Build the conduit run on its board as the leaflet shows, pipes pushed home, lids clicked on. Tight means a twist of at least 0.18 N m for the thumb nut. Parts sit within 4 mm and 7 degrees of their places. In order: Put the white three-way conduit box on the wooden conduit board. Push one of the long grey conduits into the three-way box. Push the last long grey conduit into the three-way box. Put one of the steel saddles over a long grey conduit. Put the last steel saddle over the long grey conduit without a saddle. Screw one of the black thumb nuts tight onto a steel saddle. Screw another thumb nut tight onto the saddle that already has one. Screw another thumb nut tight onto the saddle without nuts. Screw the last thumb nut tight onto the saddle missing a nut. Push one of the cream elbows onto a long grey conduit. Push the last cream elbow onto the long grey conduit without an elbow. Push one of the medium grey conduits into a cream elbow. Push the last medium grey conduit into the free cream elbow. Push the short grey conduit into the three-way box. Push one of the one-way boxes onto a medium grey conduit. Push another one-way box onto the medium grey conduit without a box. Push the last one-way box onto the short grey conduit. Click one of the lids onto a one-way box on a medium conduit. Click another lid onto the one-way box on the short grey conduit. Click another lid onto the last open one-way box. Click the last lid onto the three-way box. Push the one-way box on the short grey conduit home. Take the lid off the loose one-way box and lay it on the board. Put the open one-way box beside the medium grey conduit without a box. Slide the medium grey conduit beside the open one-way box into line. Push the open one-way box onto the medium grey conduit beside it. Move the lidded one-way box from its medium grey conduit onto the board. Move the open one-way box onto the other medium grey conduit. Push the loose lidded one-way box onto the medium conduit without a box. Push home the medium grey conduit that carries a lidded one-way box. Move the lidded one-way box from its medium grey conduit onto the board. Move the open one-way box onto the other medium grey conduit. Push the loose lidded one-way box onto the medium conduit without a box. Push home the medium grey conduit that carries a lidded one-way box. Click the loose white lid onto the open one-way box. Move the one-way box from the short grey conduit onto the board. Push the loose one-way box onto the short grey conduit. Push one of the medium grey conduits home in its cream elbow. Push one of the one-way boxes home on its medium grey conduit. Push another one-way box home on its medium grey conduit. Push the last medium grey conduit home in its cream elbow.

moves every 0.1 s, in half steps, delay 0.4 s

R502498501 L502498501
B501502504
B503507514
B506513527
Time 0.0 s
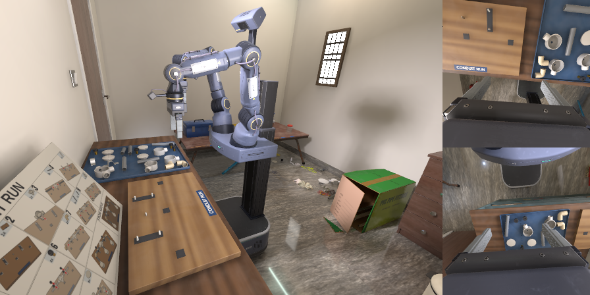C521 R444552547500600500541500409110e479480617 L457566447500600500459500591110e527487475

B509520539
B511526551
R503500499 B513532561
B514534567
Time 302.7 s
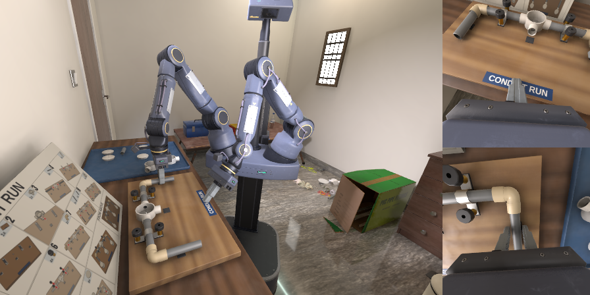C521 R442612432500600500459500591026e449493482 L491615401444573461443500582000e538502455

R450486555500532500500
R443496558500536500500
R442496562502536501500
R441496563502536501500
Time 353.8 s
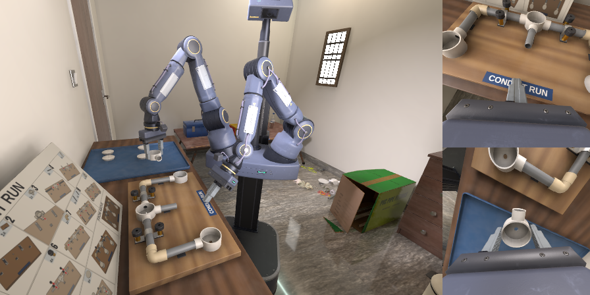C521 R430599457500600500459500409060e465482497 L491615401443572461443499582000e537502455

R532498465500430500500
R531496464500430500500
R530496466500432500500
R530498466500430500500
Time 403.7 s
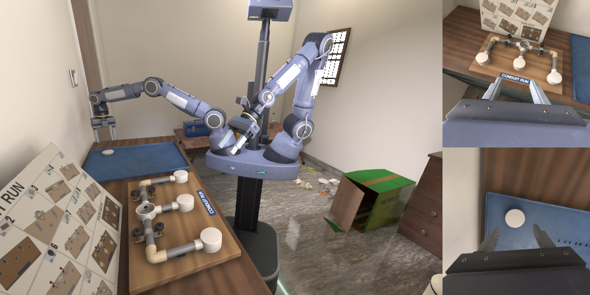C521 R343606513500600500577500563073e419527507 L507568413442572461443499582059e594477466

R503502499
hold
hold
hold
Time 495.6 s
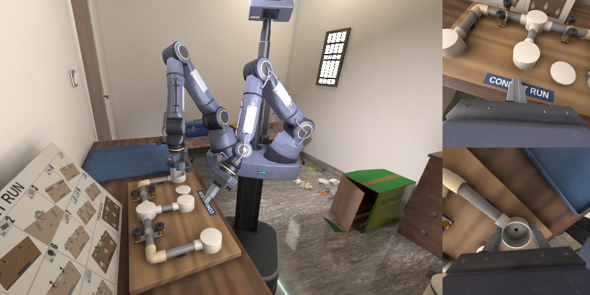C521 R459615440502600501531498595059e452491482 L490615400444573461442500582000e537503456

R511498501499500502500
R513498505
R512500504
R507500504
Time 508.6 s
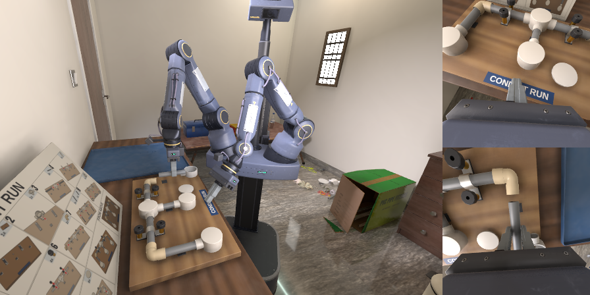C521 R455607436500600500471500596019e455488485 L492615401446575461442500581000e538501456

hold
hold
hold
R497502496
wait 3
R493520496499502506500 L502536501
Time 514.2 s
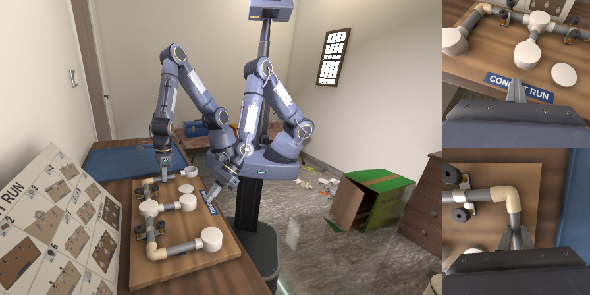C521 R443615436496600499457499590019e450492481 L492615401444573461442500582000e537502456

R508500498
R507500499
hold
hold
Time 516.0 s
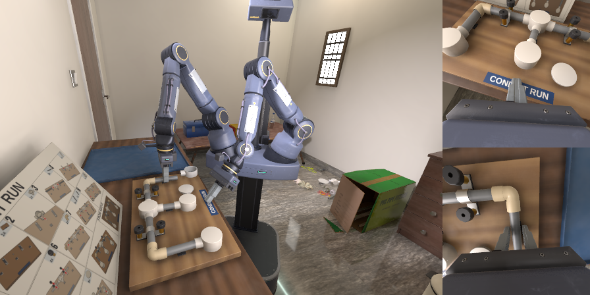C521 R446609435495600498463500593026e454489485 L492615401444573461442500582000e537502456

R578478558503500495534
R567490548
R546518532504500497500
R524546515
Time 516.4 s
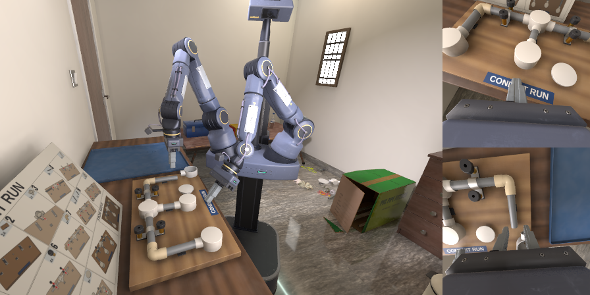C521 R457597443497600498463500593046e464482500 L492615401444573461442500582000e537502456

R510548503
R503534499
R500518500
R501508498
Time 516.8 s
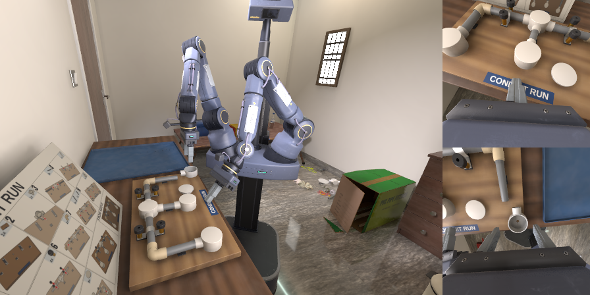C521 R469598452499600500463500593073e466482503 L492615401444573461442500582000e537502456

R501504498
hold
hold
hold
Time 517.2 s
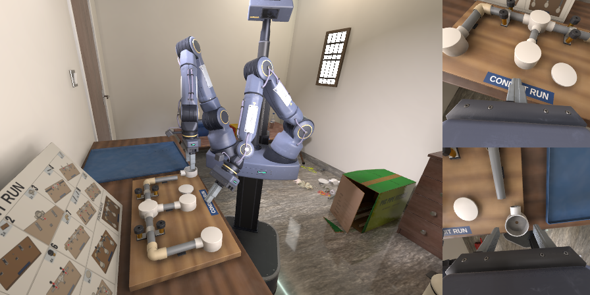C521 R470604453500600500463500593073e463483498 L492615401444573461442500582000e537502456

hold
hold
R503500499
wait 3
R500518500
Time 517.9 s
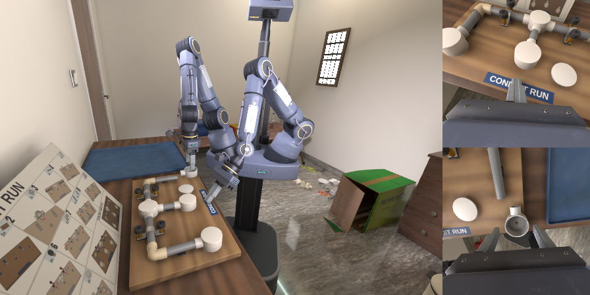C521 R470605453500600500463500593073e463483498 L492615401444573461442500582000e537502456

R502538501
R504542502501500498500
R502536501
R501524498
R501514498
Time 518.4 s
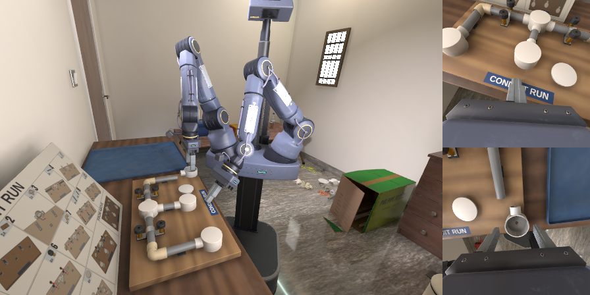C521 R470607453500600500463500593073e461484493 L492615401444573461442500582000e537502456

R501508498
hold
hold
R501500498
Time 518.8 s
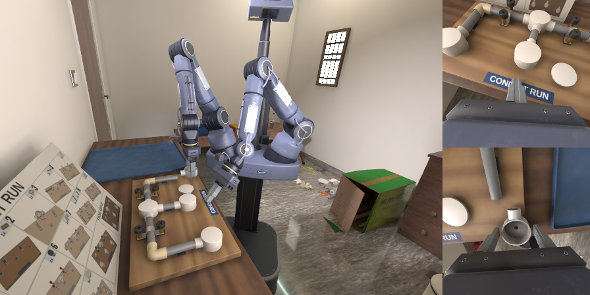C521 R470614453501600500463500593073e457487487 L492615401444573461442500582000e537502456

R501500498500500500460
R501500498500500500460
R501500498500500500460
R501500498500500500460
R500500500500500500490
R500500500500500500490
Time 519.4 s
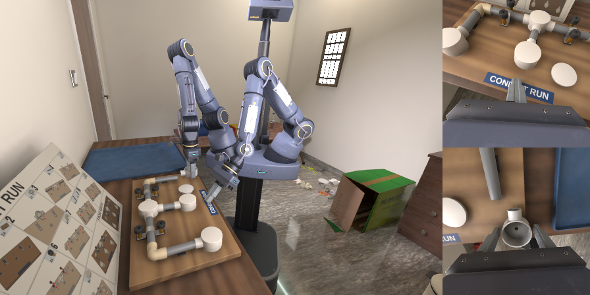C521 R470615453500600500463500593073e457487486 L492615401444573461442500582000e537502456

R501500498500500500490
hold
hold
hold
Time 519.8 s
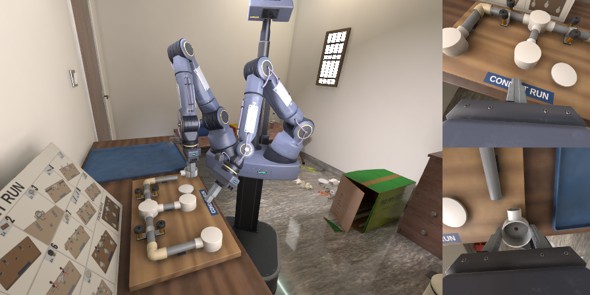C521 R470615453501600500463500593059e457487486 L492615401444573461442500582000e537502456

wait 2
R502496488
R503494474
R504496463
R502500462
R495502472
R486504483
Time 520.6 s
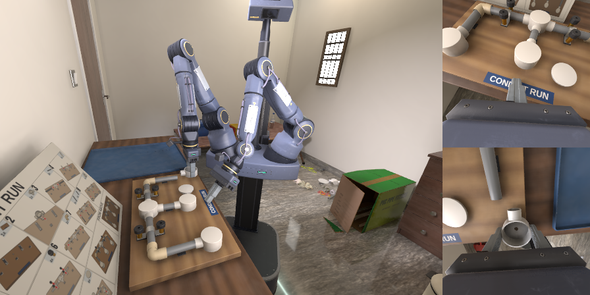C521 R470614451501600500463500593059e457487485 L492615401444573461442500582000e537502456

R485504490
R486502492
R486500492
R486500492
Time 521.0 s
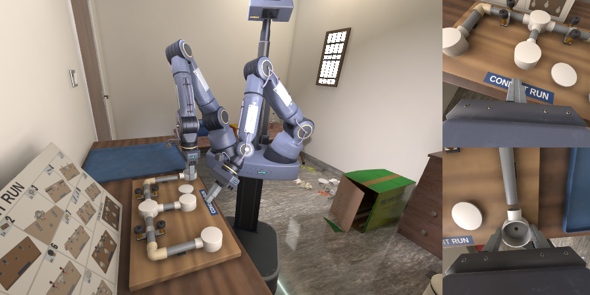C521 R469615444501600500463500593059e455489482 L492615401444573461442500582000e537502456

R491500495
R495500497
hold
hold
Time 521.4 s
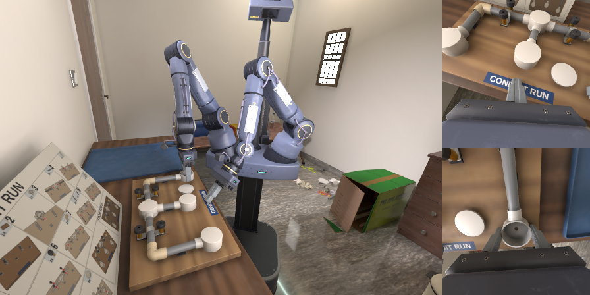C521 R466615443501600500463500593059e454489482 L492615401444573461442500582000e537502456

hold
R494498494 L516540504
R486498492 L519540506
R484498491 L522542505
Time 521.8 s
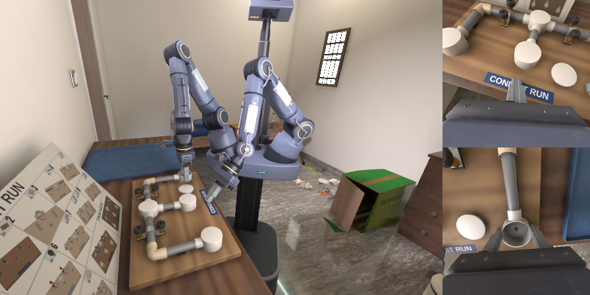C521 R465615443501600500463500593059e454490482 L492615401444573461442500582000e537502456

R484500491
R481500490
R476498485
R476498482
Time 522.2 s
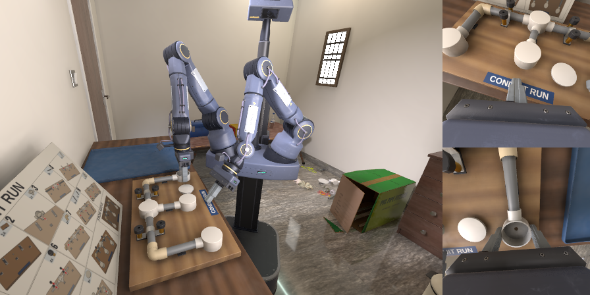C521 R463615442501600501463500593059e453490482 L492615401443573461442499582000e537502456

hold
R476500480
hold
hold
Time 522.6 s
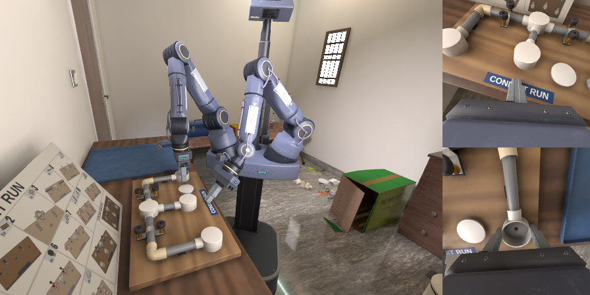C521 R462615443503600502463499593059e452490482 L492615401443572461443499582000e537503456

R484500484
R491500488
R497500489
R504500493
R509500496 L522542505
R512500499
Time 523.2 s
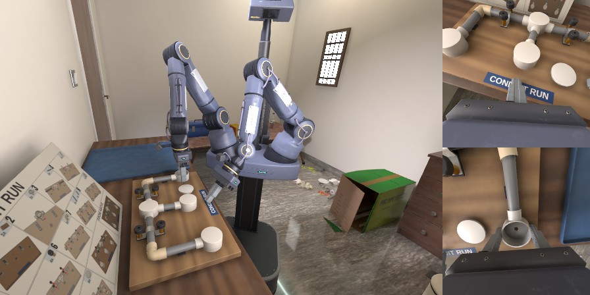C521 R462615442502600502463499593059e453490482 L492615401443572461443499582000e537502456

R511500501
R508500502
hold
hold
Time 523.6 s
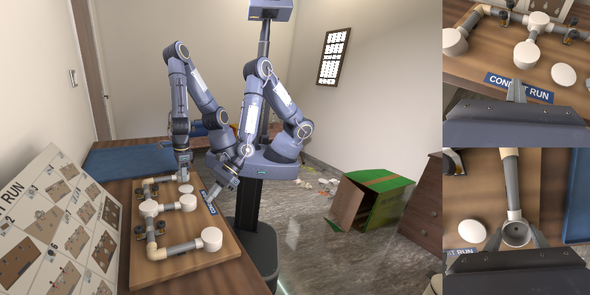C521 R463615442501600500463500593059e454490482 L492615401443572461443499582000e537502456

hold
hold
hold
R504500500
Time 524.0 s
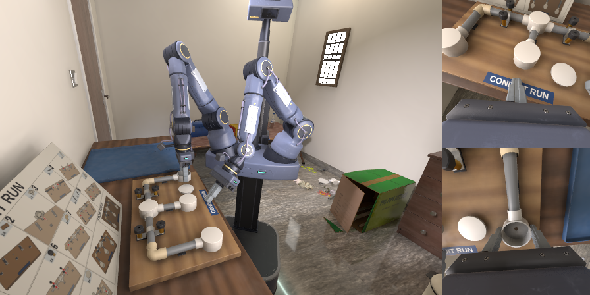C521 R464615442501600500463500593059e454490482 L492615401443572461443499582000e537502456

hold
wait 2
R502500501500500500510
R502500501500500500508
hold
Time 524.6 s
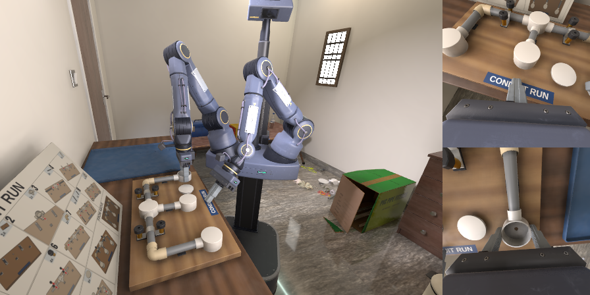C521 R465615443501600500463500593059e454490482 L492615401443572461443499582000e537502456

R501500498
R501484498
R501458498
R506438489500500500506
R514434471
R522448446
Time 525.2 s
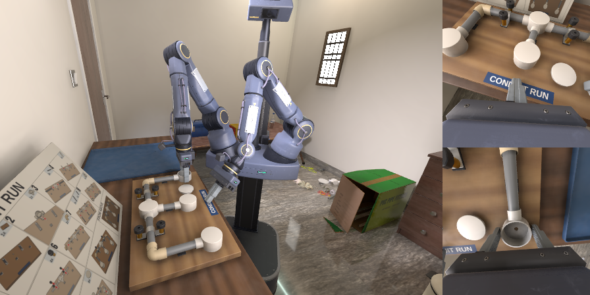C521 R465615443501600500463500593067e454489483 L492615401443572461443499582000e537502456

R531470421
R537486406
R540490401500502500500
R542490402499502502500e492528423
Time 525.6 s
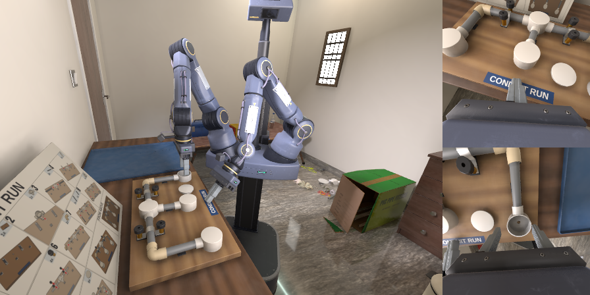C521 R467601436501600500463500593073e459486489 L492615401443572461443499582000e537502456

R542490402
R542492402
R543492405
R543490405
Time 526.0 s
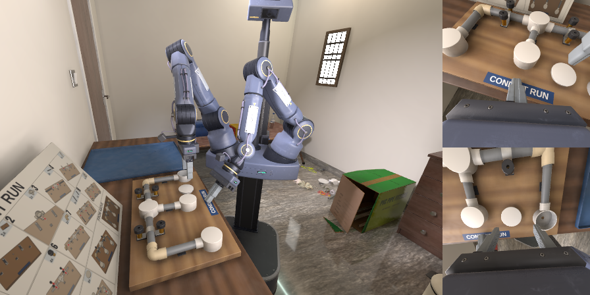C521 R473598418501600501464500593073e456491473 L492615401443572461443499582000e537502456

R543490405
R544490406
R545492404
R545492404497502501500
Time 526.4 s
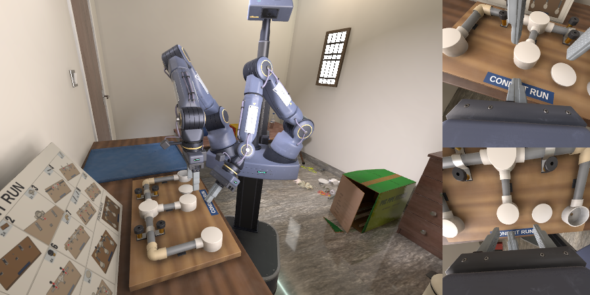C521 R483596394500600501464499593073e459498457 L492615401443572461443499582000e537502456

R545490404
R541496411
R535506423
R524524447
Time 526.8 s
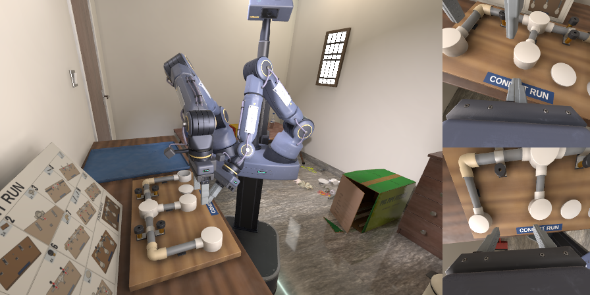C521 R491594376500600501464499593073e466507441 L492615401443572461443499582000e537502456

R513544473
R503548490
R501534498
R502520501
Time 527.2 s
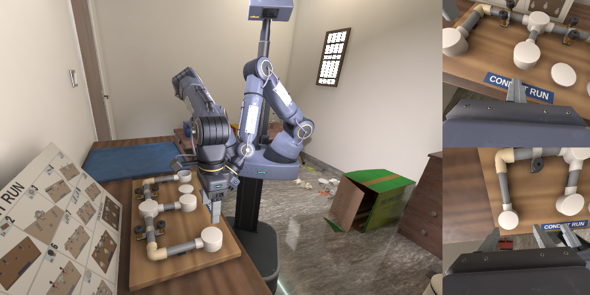C521 R498595358500600500465500594073e476519429 L492615401443572461443499582000e537502456

R502508501
R502504501
hold
hold
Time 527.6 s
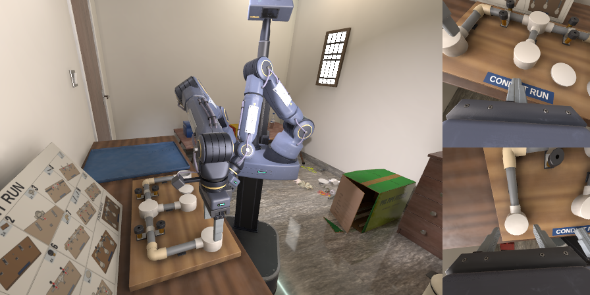C521 R499604355500600500465500594073e476523427 L492615401443572461443499582000e537502456

hold
hold
hold
R502498501
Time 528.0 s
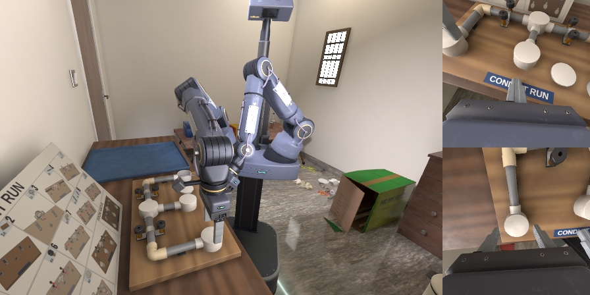C521 R499604356500600500465500594073e476523427 L492615401443572461443499582000e537502456

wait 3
R499518502
R499538502
R499544502502500501500
R500536500
R500524500500500500500
R500514500
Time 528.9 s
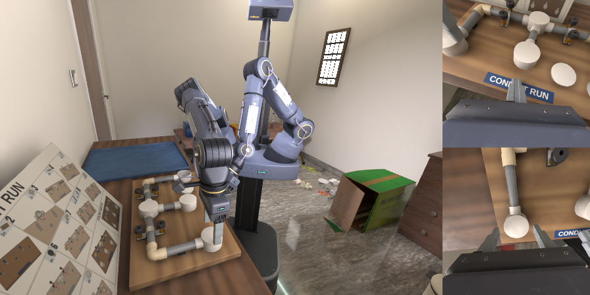C521 R499608356500600500465500594073e476524426 L492615401443572461443499582000e537502456

hold
R502504501
R502500501500500500460
R502500501500500500460
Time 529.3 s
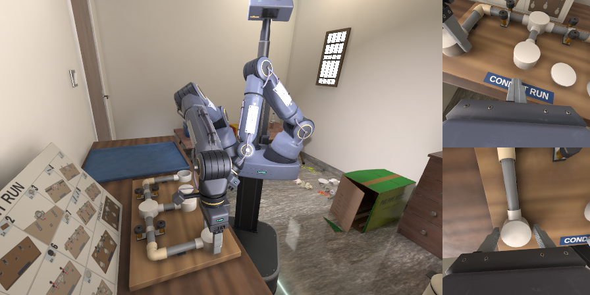C521 R499614356500600500465500594073e476527425 L492615401443572461443499582000e537502456

R502500501500500500460
R502500501500500500460
R502498501500500500460
R502498501500500500490
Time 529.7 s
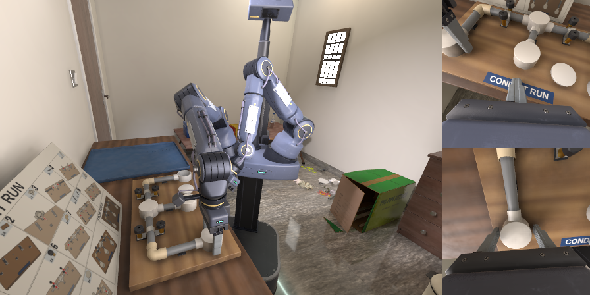C521 R499615356500600500465500594063e476527424 L492615401443572461443499582000e537502456

R500500500500500500490
R500500500500500500490
hold
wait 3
R504498502
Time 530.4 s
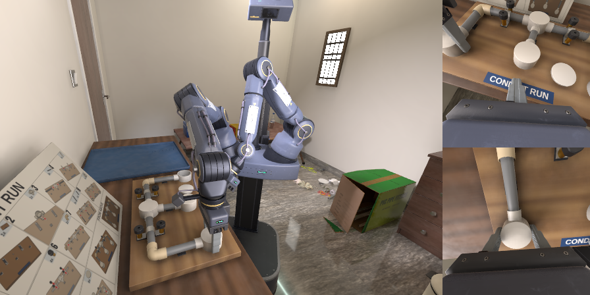C521 R499615356500600500465500594059e476527424 L492615401443572461443499582000e537502456

R506498501
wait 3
R504500502
R505500503
R505498503
hold
hold
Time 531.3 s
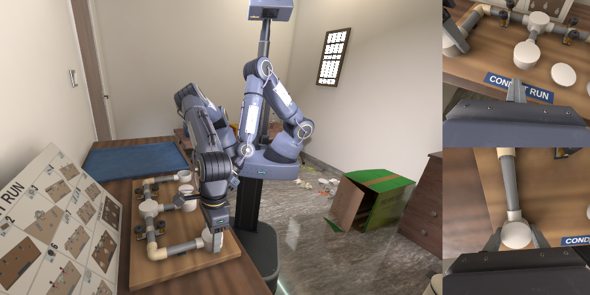C521 R499615356500600500465500594059e476527424 L492615401443572461443499582000e537502456

hold
R515500506500498500500
R526496512
R524478511
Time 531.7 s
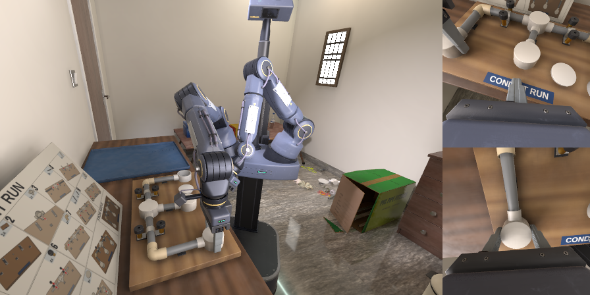C521 R500615356500600500465500594059e476527425 L492615401443572461443499582000e537502456

R512462507500498500500
R498454508
R482456513
R455470524
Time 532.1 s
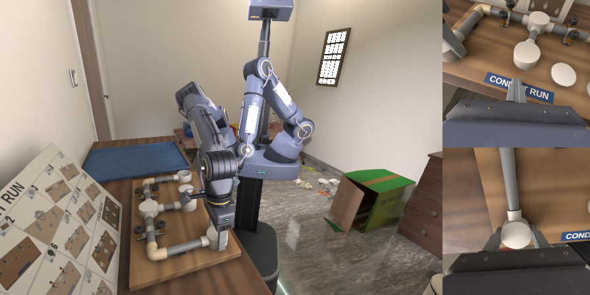C521 R503613358500600500464500593059e477525425 L492615401443572461443499582000e537502456

R435490535
R423498540
R427502538
R443516530
